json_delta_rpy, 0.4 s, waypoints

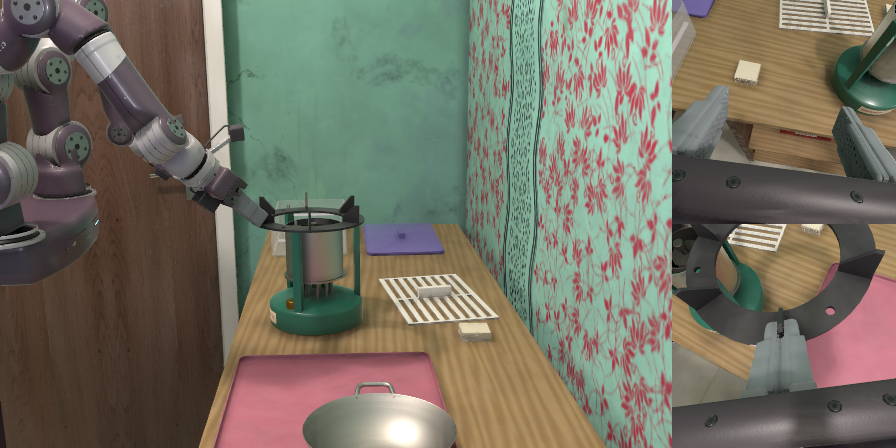R 483 -149 294, 64 36 -68, 50 -87 1, 4. L 349 337 270, 82 2 -58, -2 -100 -5, 94. Base. Camera 540 -1498 602, 6 97 -24, 100 -7 -2

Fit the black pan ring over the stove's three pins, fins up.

{"right": {"position": {"x": 12.6, "y": 161.7, "z": 15.9}, "rotation": {"roll": 0.9, "pitch": -1.4, "yaw": 3.7}, "grip": 0.00}, "left": {"position": {"x": 0.3, "y": 0.4, "z": -0.2}}, "base": {"forward": 0.0, "left": -0.2, "turn_left": 0.0}}
